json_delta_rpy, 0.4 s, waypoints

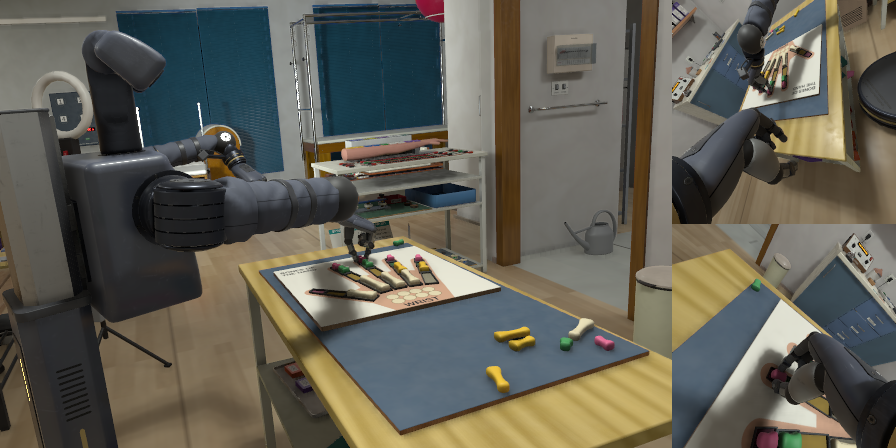R 658 77 40, 0 0 -100, 95 -32 0, 6, tips 15 30 124, 16 58 125, 6 45 63, -11 43 56, -22 42 51. L 520 410 162, 0 0 -100, -24 97 0, 20, tips 15 -23 125, 15 -71 126, 7 -44 74, -10 -41 66, -21 -39 60. Base. Camera -249 -1002 463, 59 77 -23, 78 -62 -8

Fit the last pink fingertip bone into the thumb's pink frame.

{"right": {"position": {"x": 0.1, "y": -0.7, "z": 17.6}, "grip": 0.20, "thumb": {"thumb_x": 0.0, "thumb_y": -8.2, "thumb_z": 0.0}, "index": {"index_x": -1.0, "index_y": 10.9, "index_z": 0.0}, "middle": {"middle_x": 0.0, "middle_y": -1.5, "middle_z": 4.7}, "ring": {"ring_x": 0.0, "ring_y": -1.6, "ring_z": 5.2}, "little": {"little_x": 0.5, "little_y": -2.6, "little_z": 3.6}}, "left": {"position": {"x": 0.0, "y": -0.3, "z": 0.2}, "grip": 0.20, "thumb": {"thumb_x": 0.2, "thumb_y": 0.4, "thumb_z": 0.0}, "index": {"index_x": -0.8, "index_y": -0.5, "index_z": -0.1}, "middle": {"middle_x": -0.1, "middle_y": 0.4, "middle_z": -0.3}, "ring": {"ring_x": -0.1, "ring_y": 0.3, "ring_z": -0.5}, "little": {"little_x": 0.3, "little_y": 0.1, "little_z": -0.1}}}
